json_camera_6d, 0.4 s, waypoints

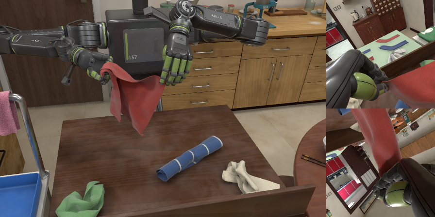R -175 -84 846, 27 40 -88, 91 19 37, 0, tips 14 44 124, 22 50 126, 4 50 126, -13 47 122, -27 49 110. L 4 -82 840, -27 93 26, -14 -30 94, 0, tips 16 -37 125, 22 -51 126, 3 -46 125, -13 -47 121, -28 -49 109. Base. Camera 1496, 1 -84 -54
{"right": {"position": [-0.175, -0.084, 0.846], "rotation": [-0.314, 0.895, 0.315, 0.911, 0.191, 0.365], "gripper": 0.000, "thumb": [0.014, 0.044, 0.124], "index": [0.022, 0.050, 0.126], "middle": [0.004, 0.050, 0.126], "ring": [-0.013, 0.047, 0.122], "little": [-0.027, 0.049, 0.110]}, "left": {"position": [0.004, -0.082, 0.840], "rotation": [-0.952, -0.224, -0.207, -0.135, -0.300, 0.944], "gripper": 0.000, "thumb": [0.016, -0.037, 0.125], "index": [0.022, -0.051, 0.126], "middle": [0.003, -0.046, 0.125], "ring": [-0.013, -0.047, 0.121], "little": [-0.028, -0.049, 0.109]}, "base": [0.000, 0.000, 0.000]}

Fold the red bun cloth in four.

{"right": {"position": [-0.178, -0.083, 0.844], "rotation": [0.010, 0.668, 0.744, 0.980, -0.155, 0.125], "gripper": 0.000, "thumb": [0.016, 0.053, 0.121], "index": [0.021, 0.042, 0.123], "middle": [0.004, 0.047, 0.124], "ring": [-0.013, 0.048, 0.122], "little": [-0.027, 0.050, 0.110]}, "left": {"position": [0.004, -0.082, 0.840], "rotation": [-0.952, -0.224, -0.207, -0.135, -0.300, 0.944], "gripper": 0.000, "thumb": [0.016, -0.050, 0.121], "index": [0.021, -0.043, 0.123], "middle": [0.004, -0.044, 0.124], "ring": [-0.013, -0.047, 0.121], "little": [-0.028, -0.050, 0.109]}, "base": [0.000, 0.000, 0.000]}
